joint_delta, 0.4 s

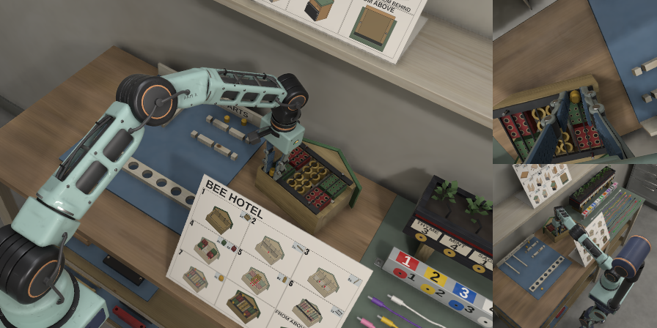R joints -1 63 -37 60 36 68 -20, 655 -179 117, 1 0 -100, 22 97 0, 23. Torso joints 447. Base. Camera -168 -488 1201, 57 27 -78, 53 -84 9

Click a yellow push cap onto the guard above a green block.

R500491498497496510503500 B500500500
